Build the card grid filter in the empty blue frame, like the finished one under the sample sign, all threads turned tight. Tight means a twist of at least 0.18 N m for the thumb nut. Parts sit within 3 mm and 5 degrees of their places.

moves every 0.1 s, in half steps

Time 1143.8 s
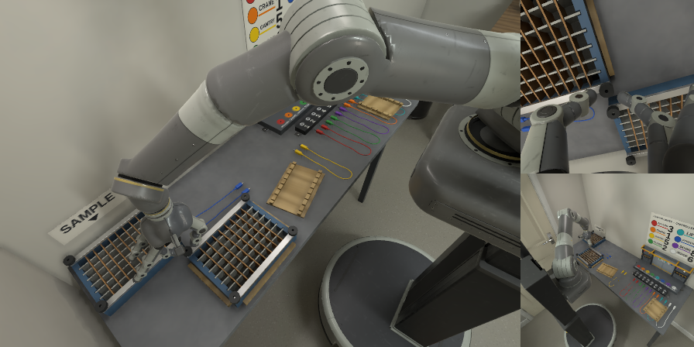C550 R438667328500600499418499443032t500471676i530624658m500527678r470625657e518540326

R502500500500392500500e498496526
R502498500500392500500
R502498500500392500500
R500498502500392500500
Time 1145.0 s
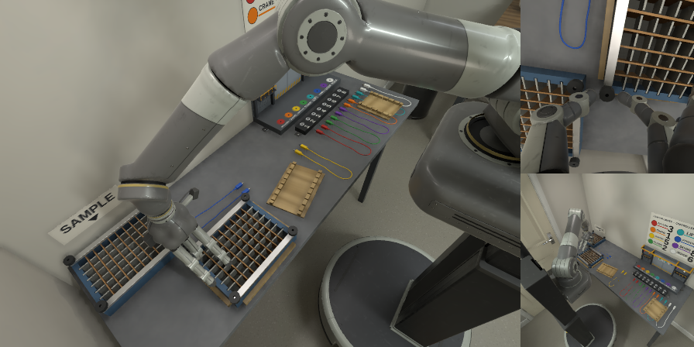C550 R439670328500600500581500442032t500471676i530625657m500527678r470625657e516541344

R500514500e497508492
hold
R500500502
hold
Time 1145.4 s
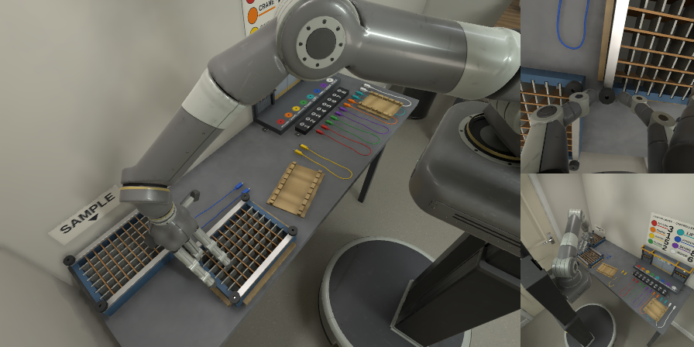C550 R438671328500600500581500442032t500471676i530625657m500527678r470625657e516542343

Rt500503500m500498500
Rt500505500m500496500
Rt500505500
Rt500505500m500496500
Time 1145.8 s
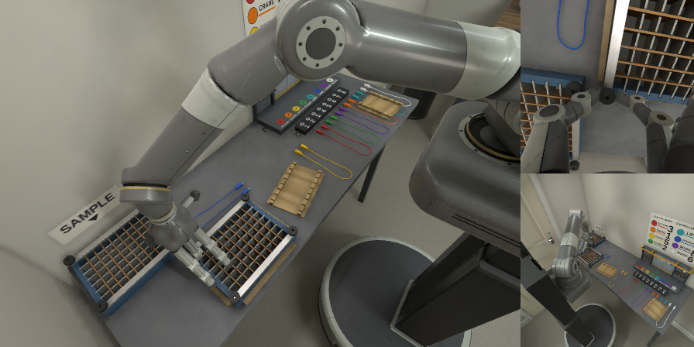C550 R438671328500600500581500442025t500476676i530625657m500523678r470625657e516542343

Rt500501500i500499500m500499500
Rt500507498i500497503m500490497r500498502
Rt500512495i500493506m500482493r500494505
Rt500515494i500493506m500478491r500491508
R500500500500502500500i500492506r500492507
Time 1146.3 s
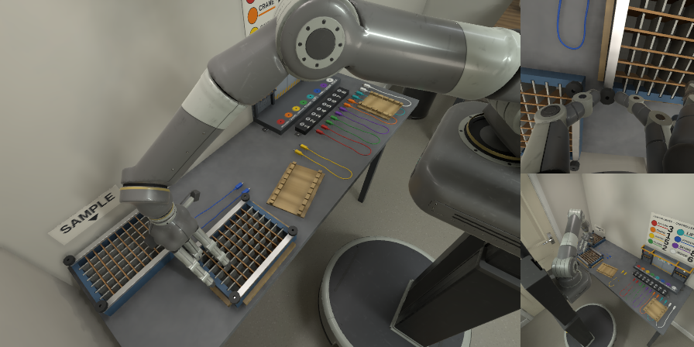C550 R438672328500600500581500441021t500477675i530618662m500522677r470618663e516542343

R500498500500536500500t500515495i500492506m500478492r500492506
R500498500500576500500i500492506r500492506
R500498498500596500500i500492505
R500498498500602500500i500492505r500498501
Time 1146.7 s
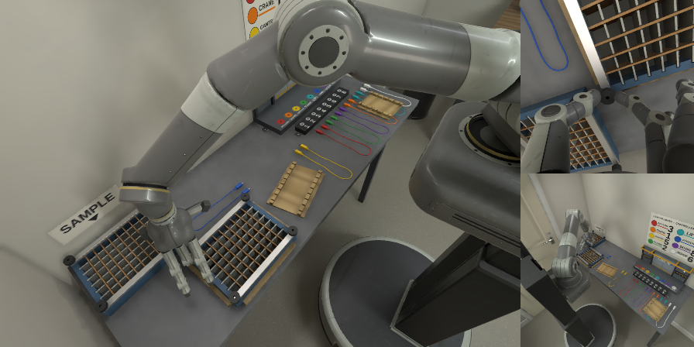C550 R438671328500600500534500406021t500477675i530609669m500522677r470609670e516542339

R498500498500600500500i500492505
R498500500500600500500i500492505e503502466
R498498500500602500500i500493504r500497502
R498498502500602500500t500514495r500495503
